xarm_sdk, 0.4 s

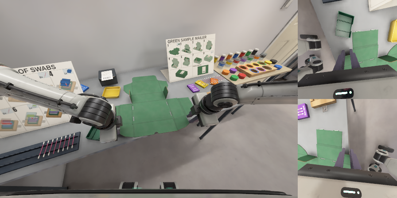R 422 -219 36, 27 0 -96, -96 -10 -27, 20. L 362 155 35, 26 8 -96, 94 19 27, 20. Base. Head 0 48. Camera 148 0 495, 67 0 -74, 0 -100 0
right.set_servo_cartesian([421.8, -219.5, 36.5, -164.6, -1.4, -84.4])
right.set_gripper_position(131)
left.set_servo_cartesian([361.9, 154.9, 34.9, 164.3, -1.4, 101.7])
left.set_gripper_position(131)
base.move(0.0, 0.0, 0.0)
head.move(0.0, 47.9)

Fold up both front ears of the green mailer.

right.set_servo_cartesian([418.7, -189.0, 66.0, -172.4, -0.4, -83.7])
right.set_gripper_position(133)
left.set_servo_cartesian([369.9, 126.4, 64.7, 172.0, 0.0, 101.1])
left.set_gripper_position(133)
